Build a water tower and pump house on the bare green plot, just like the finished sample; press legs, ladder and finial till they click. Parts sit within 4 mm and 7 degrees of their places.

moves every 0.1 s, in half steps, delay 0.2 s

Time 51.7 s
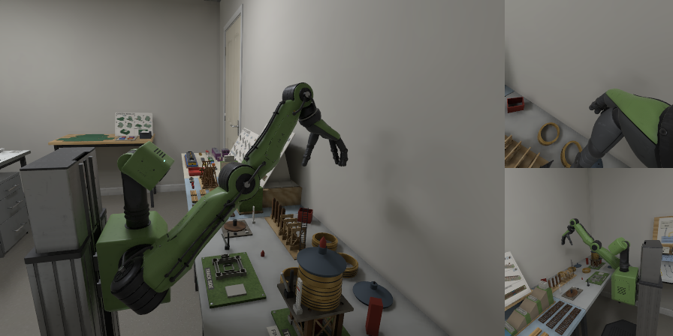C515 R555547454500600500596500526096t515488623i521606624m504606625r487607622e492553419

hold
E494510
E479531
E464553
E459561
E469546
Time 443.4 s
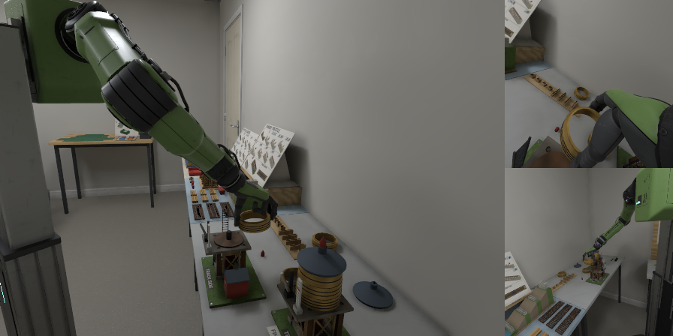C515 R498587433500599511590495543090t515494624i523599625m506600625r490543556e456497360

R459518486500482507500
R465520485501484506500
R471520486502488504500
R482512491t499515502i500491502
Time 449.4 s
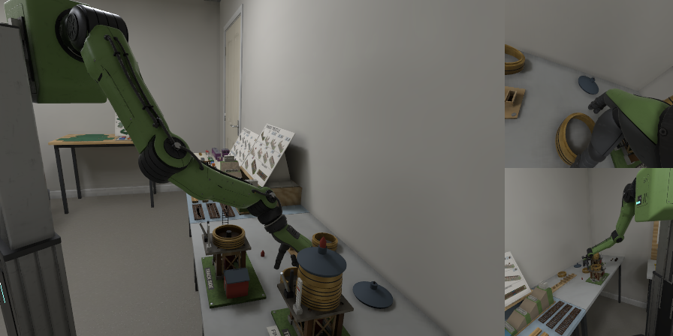C515 R534617416503600498593497465096t515488623i524605624m507606625r490540566e452533394

hold
hold
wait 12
R500502500502506501500
R500504500501514503500
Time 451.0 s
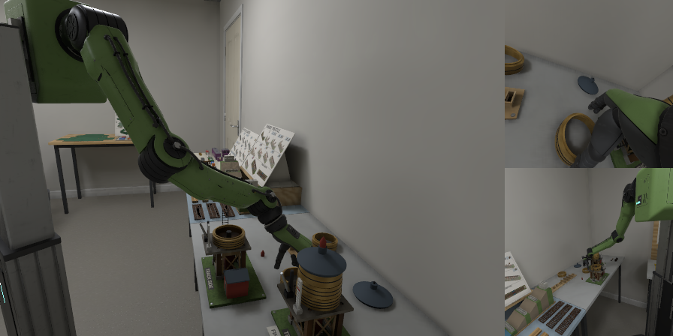C515 R534617416503600498593497464096t515488623i524605624m507606625r490540566e452533394

R502504501502516504500
R502506501502512501500
R500514500502500501500
R500522500502490501500
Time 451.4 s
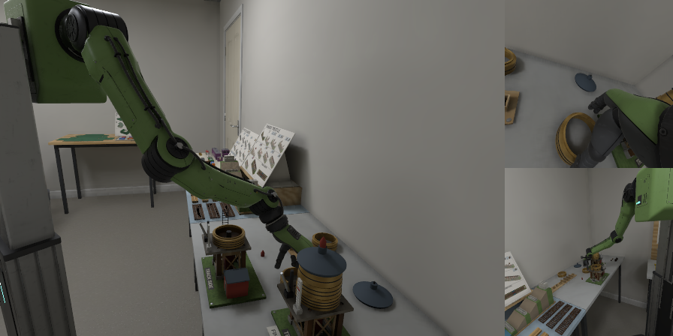C515 R535618416501600499590499456096t515488623i524605624m507606625r490540566e454534397

R499524497500486500500
R501522498500486500500
R500514500501490498500
hold
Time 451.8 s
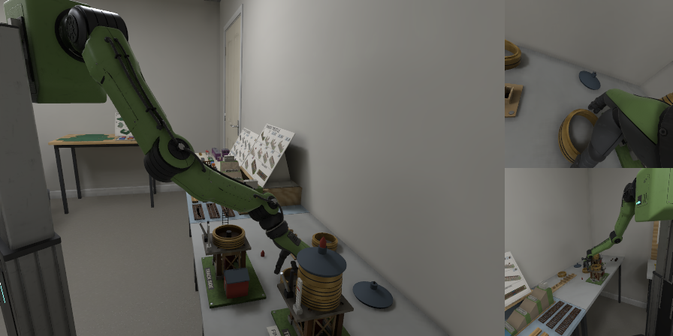C515 R535622416500600499593499464096t515488623i524605624m507606625r490540566e454535400

R498500499500500500500
hold
hold
hold
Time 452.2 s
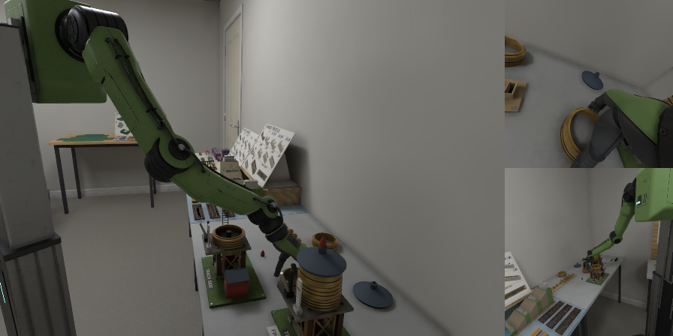C515 R535623416501600500594499465096t515488623i524605624m507606625r490540566e453535400

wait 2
Rt500506502i500497501m500497500
Rt500510502i500495501m500495500
Rm500495500
Rt500503500i500497500m500495500
Rt500498500i500501500m500495500
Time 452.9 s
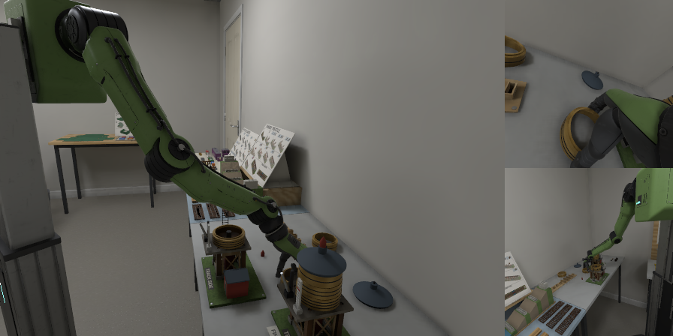C515 R535623416501600500594499465091t515496625i524602625m506601625r490540566e453535400

Rt500503501i500498501m500499501
Rt500510501i499496501m500499500r500500499
Rt500515502i499493501m500496500r500500497
Rm500495500
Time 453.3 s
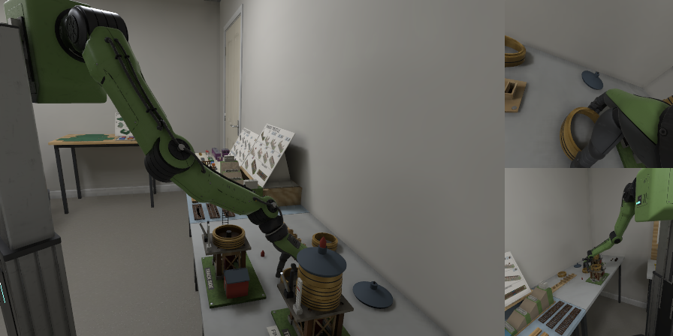C515 R535623416501600500594499465089t515497625i524601626m506600625r490540565e453535400

Ri500493501m500494500r500500497
Rr500500497
hold
Rr500500497
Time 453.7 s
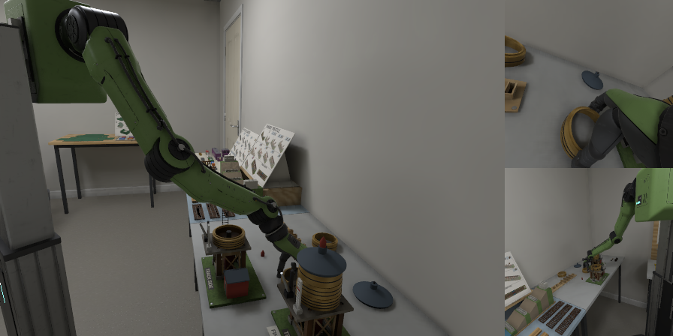C515 R535623416501600500594499465088t515497625i524600625m506600625r490540561e453535400

R500498500
R499488502498500499500r500501497
R499474502497500498500
R499460502496498495500
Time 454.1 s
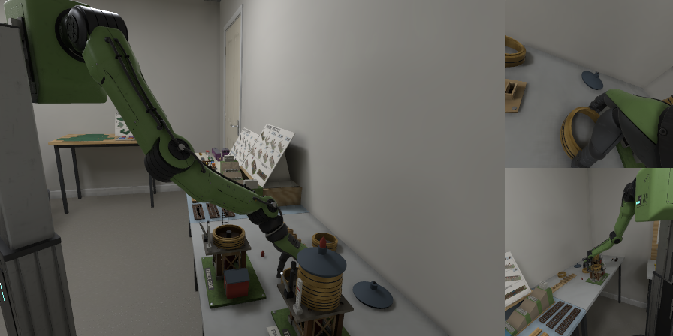C515 R535622416501600499594499465088t515497625i524600625m506600625r490541558e453535399

R496452502496496495500r500501499
R484446507496492495500
R469442511496486495500
R452432517497476493500r500501499
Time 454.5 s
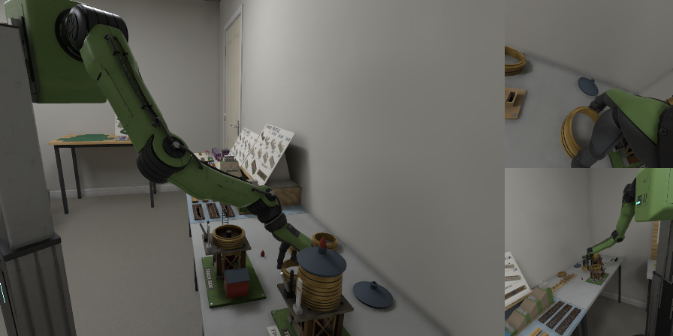C515 R533612416505600496595494468088t515497625i524600625m506600625r490542556e451532390

R441420520498470492500
R431416523497468493500
R428420526498466496500
R426436527497468501500
